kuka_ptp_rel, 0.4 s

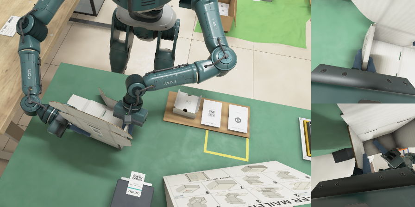R joints 65 24 -75 51 -37 56 -86, 611 -34 62, 11 93 -34, -99 15 7, 1. L joints 71 30 -83 93 49 -72 59, 568 94 26, 48 -7 -87, -14 -99 0, 10. Torso joints 361. Base. Camera 849 246 829, -47 -9 -88, -23 97 3

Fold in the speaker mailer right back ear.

R: PTP_REL {A1 0.03, A2 -0.24, A3 0.02, A4 -0.49, A5 0.04, A6 0.23, A7 -0.11}
R: GRIP(0.0)
L: PTP_REL {A1 -0.90, A2 -0.49, A3 -0.47, A4 -1.12, A5 -0.90, A6 0.87, A7 -0.20}
L: GRIP(7.0)
